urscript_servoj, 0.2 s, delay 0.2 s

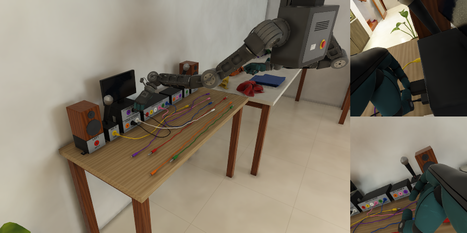R joints -33 46 -12 134 67 -14 27, 340 -100 247, 8 89 -44, 99 -2 15, 9, tips 18 30 106, 18 64 108, 7 43 75, -10 40 66. L joints 36 22 14 47 -36 -80 104, 544 658 113, 16 20 -97, 47 -87 -10, 0, tips 14 -38 106, 19 -54 109, 7 -45 63, -10 -43 56. Torso joints 492. Base. Camera -557 1274 726, 69 -56 -46, -64 -77 -1
servoj([-0.5689, 0.8083, -0.2157, 2.3394, 1.1680, -0.2510, 0.4654]) # right
rq_move(232) # right
set_thumb([0.018, 0.030, 0.106]) # right
set_index([0.018, 0.064, 0.108]) # right
set_middle([0.007, 0.043, 0.075]) # right
set_ring([-0.010, 0.040, 0.066]) # right
servoj([0.6250, 0.3780, 0.2363, 0.8131, -0.6224, -1.3927, 1.8067]) # left
rq_move(255) # left
set_thumb([0.014, -0.038, 0.106]) # left
set_index([0.019, -0.054, 0.109]) # left
set_middle([0.007, -0.045, 0.063]) # left
set_ring([-0.010, -0.043, 0.056]) # left
set_torso([0.492])
set_base([0.000, 0.000, 0.0000])

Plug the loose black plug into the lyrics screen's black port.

rq_move(231) # right
set_index([0.017, 0.064, 0.108]) # right
servoj([0.7357, 0.3915, 0.2090, 0.6742, -0.6413, -1.3415, 1.8354]) # left
rq_move(253) # left
set_thumb([0.019, -0.048, 0.101]) # left
set_index([0.021, -0.043, 0.102]) # left
set_base([0.000, 0.000, 0.0003])
